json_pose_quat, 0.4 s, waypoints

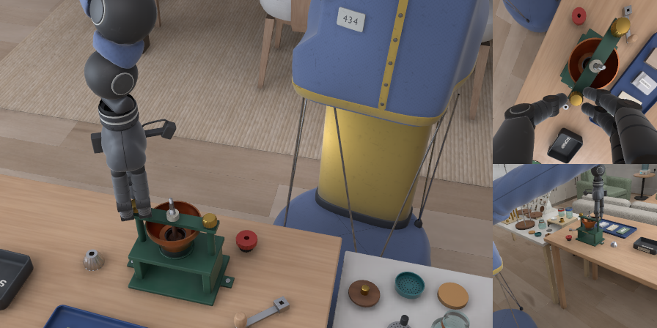R 750 -258 186, 0 0 -100, 80 59 0, 26, tips 0 -25 177, 15 24 178, -15 23 178. Camera 1332 227 925, -68 -31 -67, -41 91 0
{"arm": {"position": [0.750, -0.258, 0.186], "rotation": [0.000, 0.450, 0.893, 0.000], "gripper": 0.026, "thumb": [0.000, -0.025, 0.177], "index": [0.015, 0.024, 0.178], "middle": [-0.015, 0.023, 0.178]}}

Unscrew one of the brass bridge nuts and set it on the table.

{"arm": {"position": [0.749, -0.255, 0.185], "rotation": [-0.001, 0.680, 0.733, 0.000], "gripper": 0.015, "thumb": [0.000, -0.020, 0.177], "index": [0.015, 0.018, 0.178], "middle": [-0.015, 0.018, 0.178]}}
